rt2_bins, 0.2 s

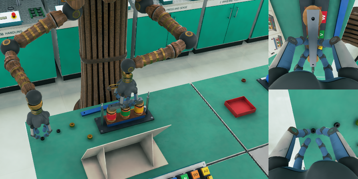R 636 -546 56, 0 0 -100, 64 77 0, 33, tips 0 -26 179, 27 0 179, 0 27 179, -26 0 179. L 607 -26 155, 0 -1 -100, -64 -77 0, 39, tips 0 29 178, 30 0 178, 2 -29 178, -28 1 177. Base. Camera 1941 -467 1478, -71 26 -65, 30 95 6

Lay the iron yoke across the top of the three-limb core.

0 128 128 128 128 128 128 212 128 128 128 128 128 128 128 128 128 128 128 128 128 128 127 128 128 128 224 128 138 135 141 123 138 130 114 138 116 131 137 128 128 128
